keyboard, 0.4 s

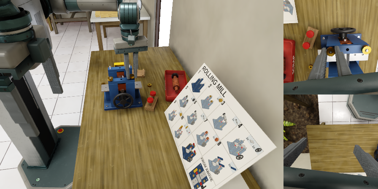R -220 285 316, 0 100 0, 2 0 100, 128. L -45 442 701, 0 100 0, -97 0 -26, 22. Base. Camera 1424, 0 62 79, 100 0 0

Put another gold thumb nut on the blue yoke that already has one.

L> s1 q40 z13
